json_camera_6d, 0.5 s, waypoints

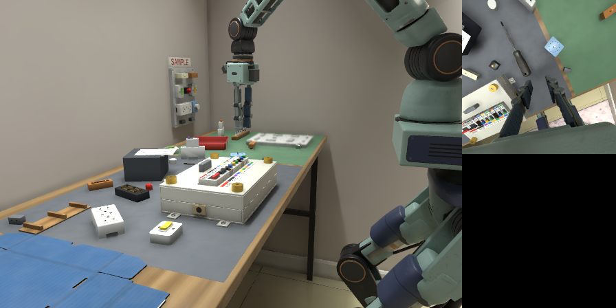R 39 -103 1105, 1 97 24, 57 -21 80, 36. Base. Camera 1093, -2 -97 -23
{"arm": {"position": [0.039, -0.103, 1.105], "rotation": [-0.823, -0.128, 0.553, 0.568, -0.206, 0.797], "gripper": 0.036}, "base": [0.000, 0.000, 0.000]}

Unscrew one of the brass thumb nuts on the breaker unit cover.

{"arm": {"position": [0.039, -0.102, 1.105], "rotation": [-0.823, -0.128, 0.553, 0.568, -0.206, 0.797], "gripper": 0.036}, "base": [0.015, 0.073, -0.002]}
